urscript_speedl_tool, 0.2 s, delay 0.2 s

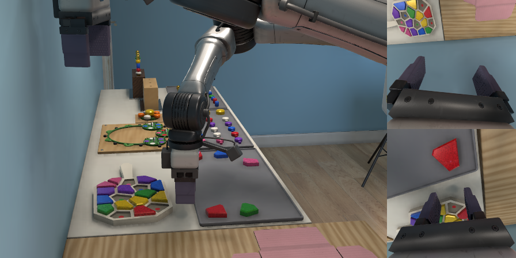R -17 444 957, 0 100 0, -3 0 -100, 47. L -171 134 819, 0 100 0, -14 0 -99, 94. Base. Camera 1345, 0 31 95, 100 0 0

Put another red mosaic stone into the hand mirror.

speedl(in_tool([0.081, 0.004, 0.028, 0.00, -0.03, 0.00]), a=5) # right
rq_move(127) # right
speedl(in_tool([0.000, 0.000, 0.000, 0.00, 0.00, 0.00]), a=5) # left
rq_move(0) # left
set_base([0.000, 0.000, 0.00])
